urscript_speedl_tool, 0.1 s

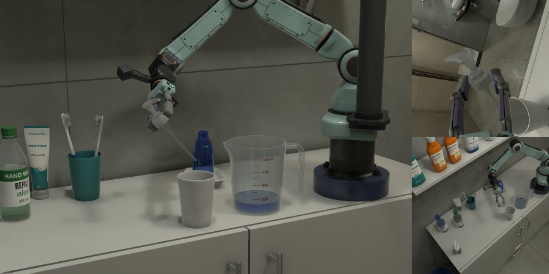R -89 259 1289, 3 36 -93, -67 70 24, 32. Camera 477, 0 23 97, 100 1 0

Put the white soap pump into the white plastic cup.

speedl(in_tool([-0.041, -0.015, 0.007, 0.09, 0.00, -0.31]), a=5)
rq_move(180)
